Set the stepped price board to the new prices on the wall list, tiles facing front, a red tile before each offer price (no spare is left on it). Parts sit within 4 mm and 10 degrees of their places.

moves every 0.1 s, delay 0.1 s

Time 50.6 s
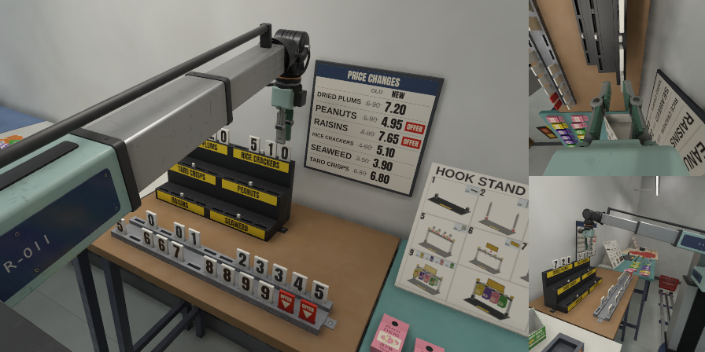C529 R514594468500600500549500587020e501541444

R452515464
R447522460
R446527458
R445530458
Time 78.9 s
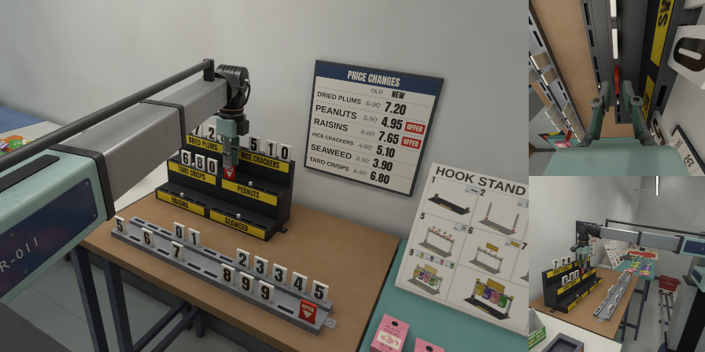C529 R482616474500600500549500587020e475560450

R522489464
R526496455
R530503447
R532508441
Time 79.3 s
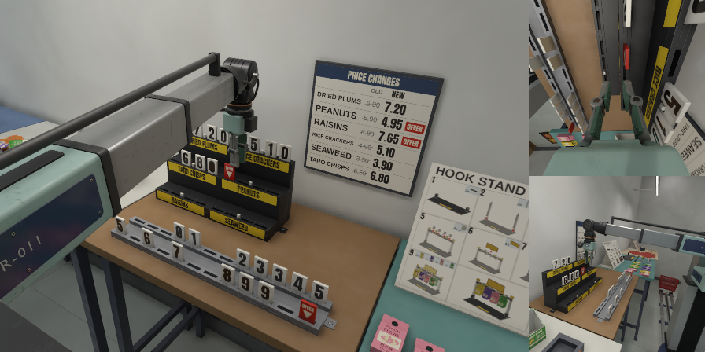C529 R489612462500600500549500587020e481557437

R533512438
R534515436
R534517436
R534520436
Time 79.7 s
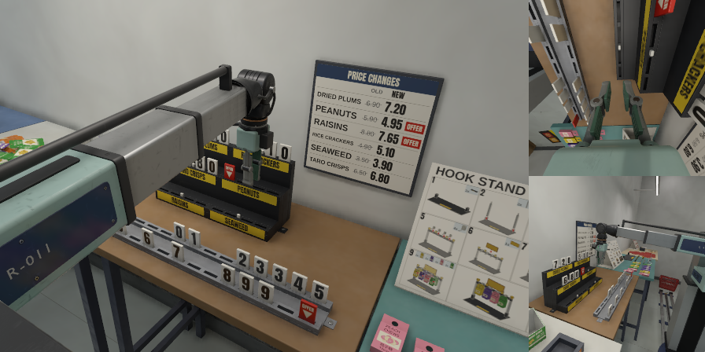C529 R499616442500600501549500587020e489561417

R533521436
R533522437
R534523437
R534525438
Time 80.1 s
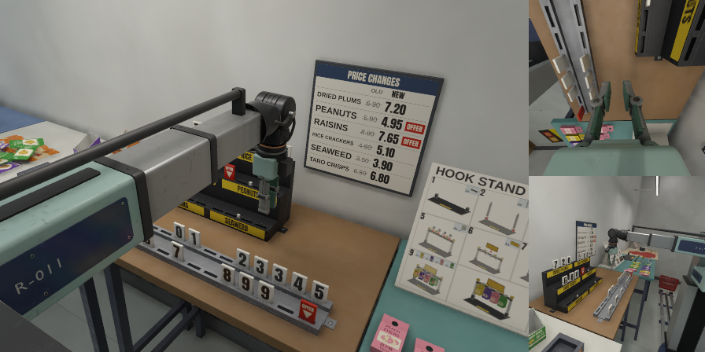C529 R509623421500600501549500587020e497568397

R533527441
R531528445
R527529453
R524530462
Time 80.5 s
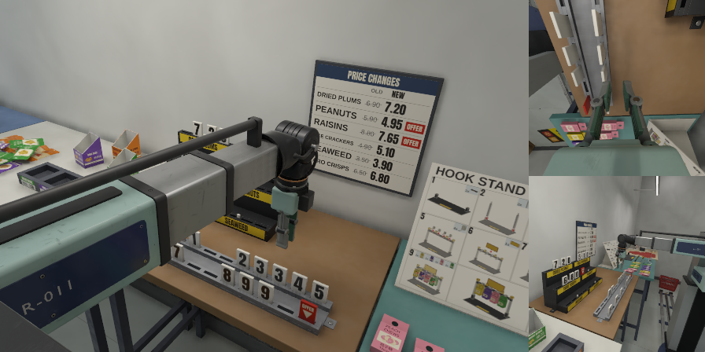C529 R519632401499600501549500587020e505575380

R519531474
R514531485
R508527493
R504521498
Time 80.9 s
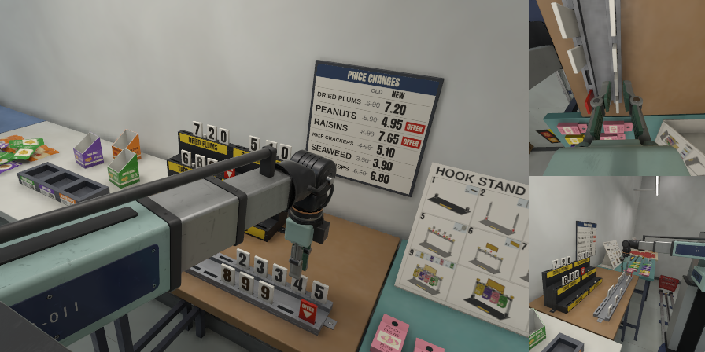C529 R525642393499600500549500587020e509584374

R501513500
hold
hold
R500500500
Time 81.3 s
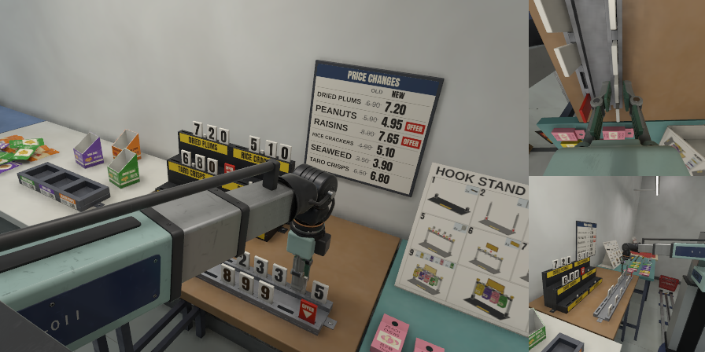C529 R526646392500600500549500587020e509587374

hold
hold
R500500500500500500480
hold
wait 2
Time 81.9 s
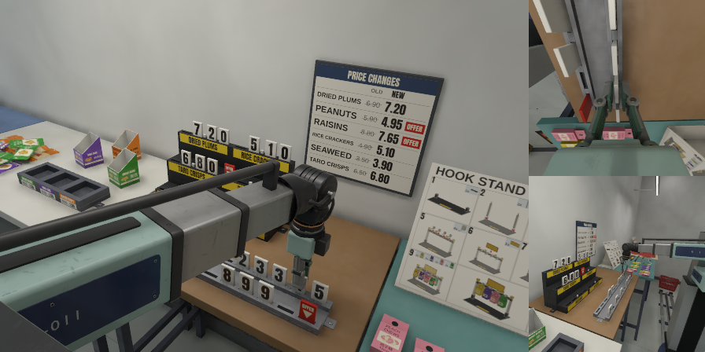C529 R526646392500600500549500587005e509587374

hold
hold
R500495500
R500488500
R501475501
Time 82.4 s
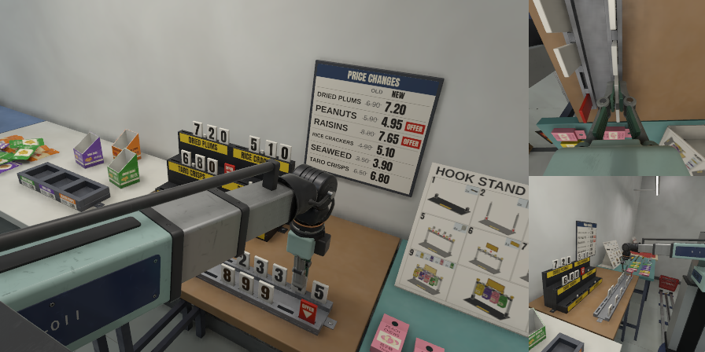C529 R526646392500600500549500587005e509586374

R501462502
R500453509
R496450521
R489453536
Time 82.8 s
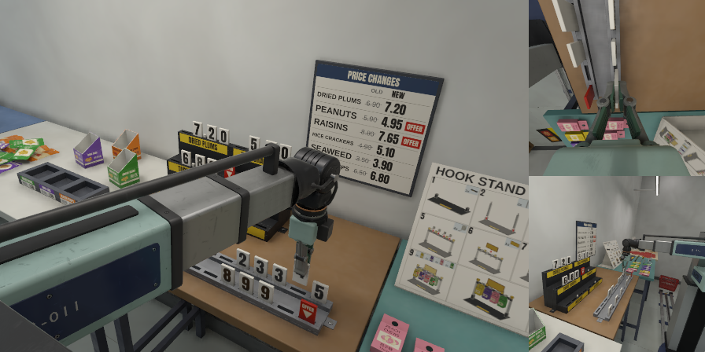C529 R526636393500600500549500587005e509578374

R481459549
R474466557
R469472562
R466477563
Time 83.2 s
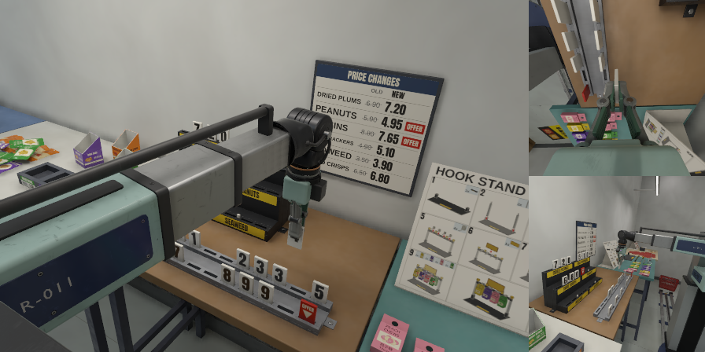C529 R520620409500600500549500587005e504564392

R465481564
R464484564
R464487565
R463489565
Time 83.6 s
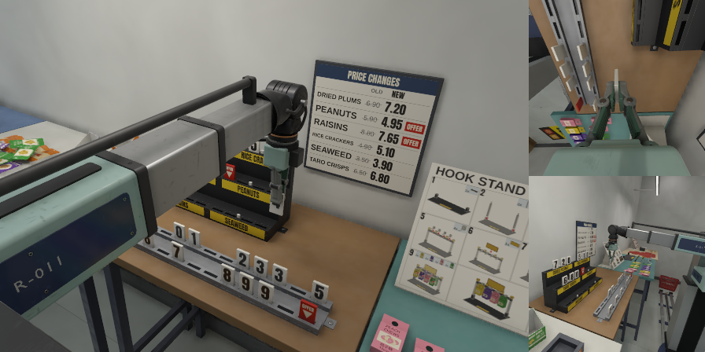C529 R510614431500600500549500587005e496558412

R463492565
R463496565
R464500565
R468507560
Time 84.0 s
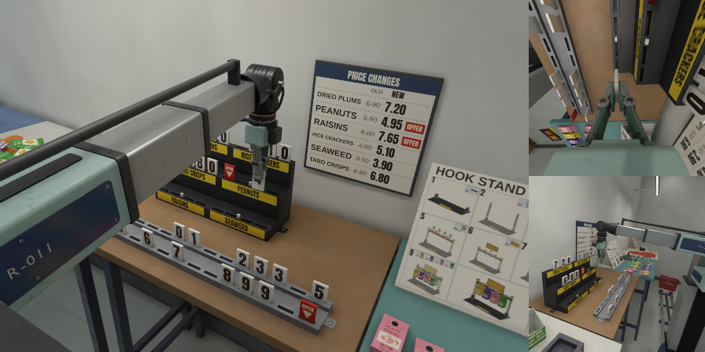C529 R498612452500600500549500587005e487557432

R473514552
R482519537
R490519521
R496518508
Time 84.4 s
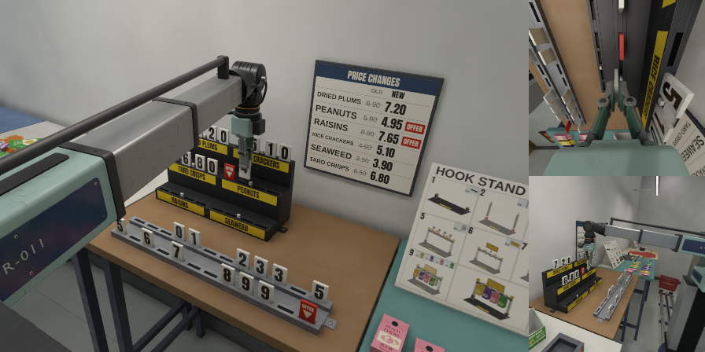C529 R491616469500600500549500587005e482561446

R498515502
R499512500
hold
hold
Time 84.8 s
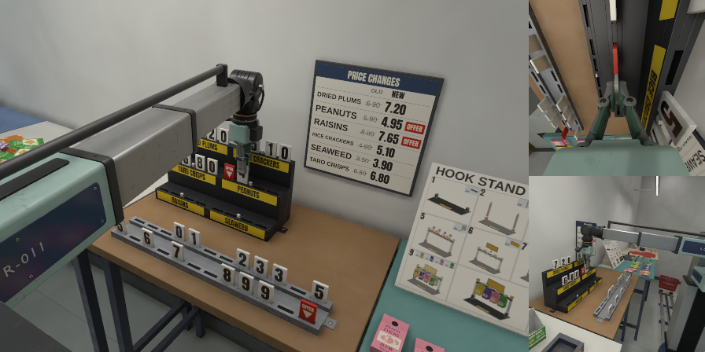C529 R490621470500600500549500587005e481565446

hold
hold
R500505500
R500509500500500500514
hold
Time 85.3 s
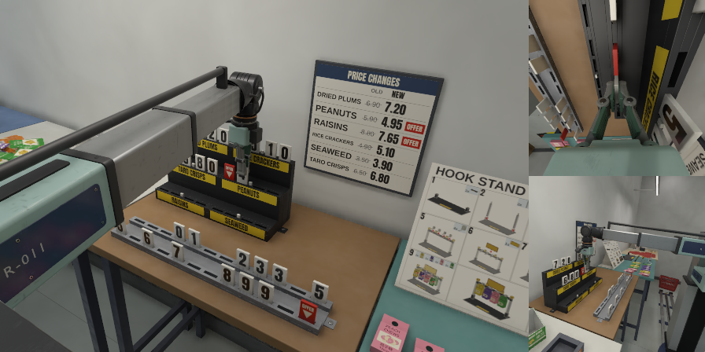C529 R490622470500600500549500587005e482566446

R500505500
hold
R500499500
R500492500
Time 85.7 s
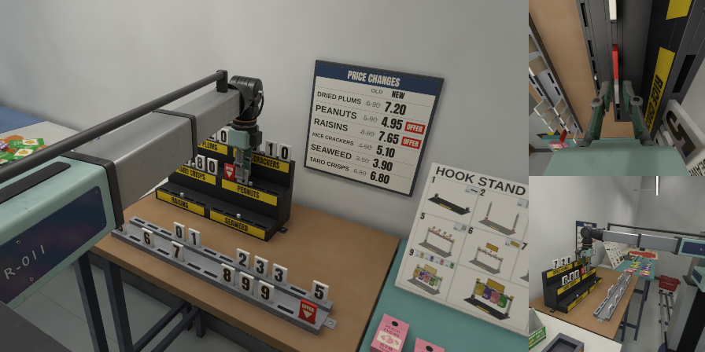C529 R490624470500600500549500587020e482567446

R501483500
R502475498
R504472494
R507476483
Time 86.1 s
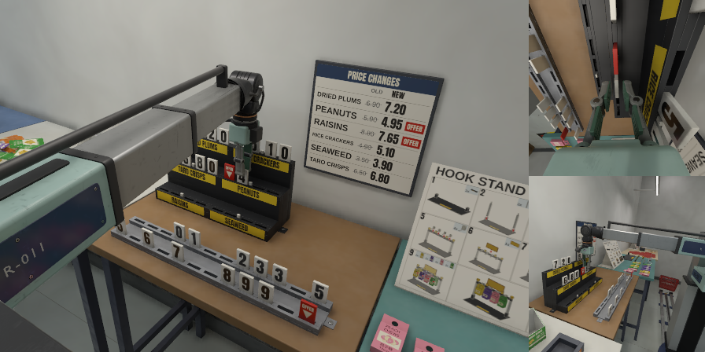C529 R490618470500600500549500587020e482561446

R510481469
R512491453
R514499442
R514506434
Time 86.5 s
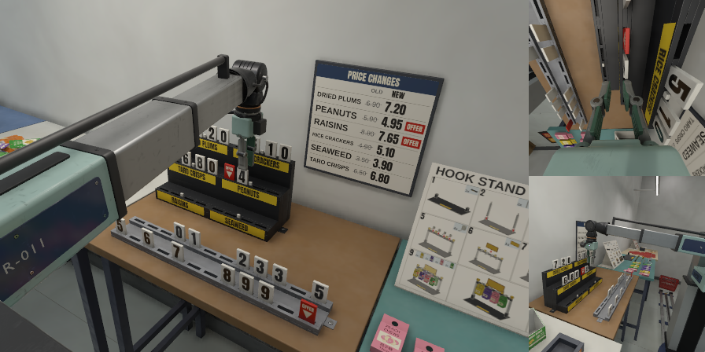C529 R493613459500600500549500587020e484558433

R515511430
R515515428
R515517429
R514519429
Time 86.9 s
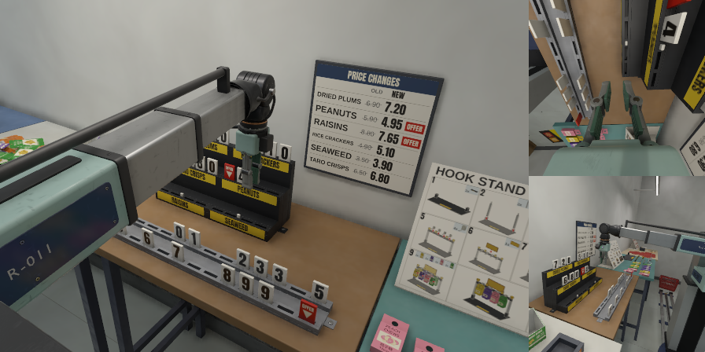C529 R497616436500600501549500587020e487561411

R514521430
R514523430
R515525431
R515528432
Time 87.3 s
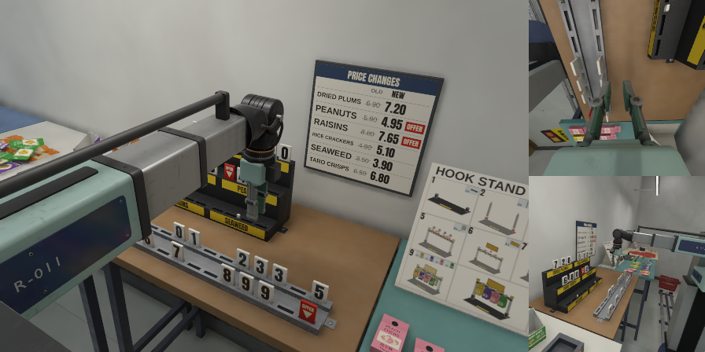C529 R501623413500600501549500587020e489568389

R514530434
R513532440
R512534449
R511536465
